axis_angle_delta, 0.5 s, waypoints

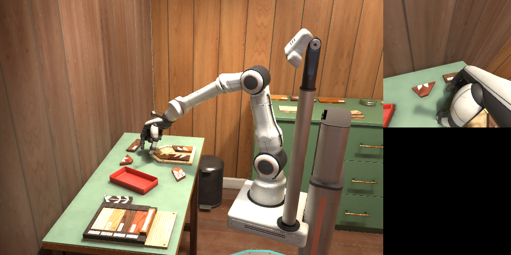R 685 -34 63, 17 32 -93, 83 -55 -4, 42, tips 21 23 177, 22 110 178, 9 62 105, -14 57 94, -30 55 85. Base. Camera -147 1350 874, 36 -84 -40, -92 -39 1

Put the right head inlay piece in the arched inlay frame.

position: 6.0 2.6 0.0; rotation: 0.15 -0.12 0.98 33.6; gripper: 4.2; thumb: 0.0 0.0 0.0; index: 0.0 0.0 0.0; middle: 0.0 0.1 0.0; ring: 0.0 0.0 0.0; little: 0.0 0.0 -0.1
base: 0.0 0.0 0.0
